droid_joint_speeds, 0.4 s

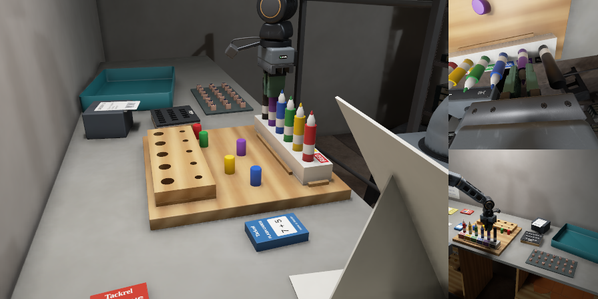R joints 41 17 115 0 48 -45, 363 -261 150, 1 0 -100, 7 -100 0, 13. Torso joints 464. Base. Camera 610 550 386, -14 -90 -42, -99 16 -2

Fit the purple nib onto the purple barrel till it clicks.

[0.00, 0.00, 0.00, 0.00, 0.00, 0.00, 0.68, 0.000, 0.000, 0.000, 0.000]
